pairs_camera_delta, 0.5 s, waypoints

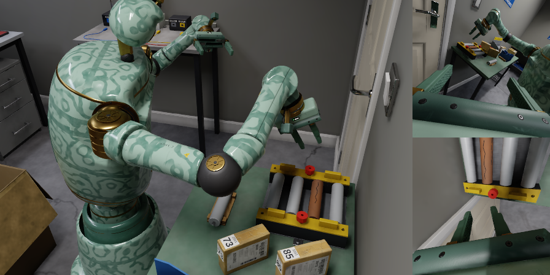R 284 10 1016, 50 68 53, -86 33 39, 37. L 39 -326 1409, 28 66 -70, -94 6 -32, 110. Base. Camera 760, -4 -83 -56

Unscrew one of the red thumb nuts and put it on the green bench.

R: position x=+16 y=+51 z=+40 rotation rx=-3.7 ry=-15.2 rz=+22.9 | L: position x=+0 y=+0 z=+0 | base forward=+0 left=+0 turn_left=+0.0
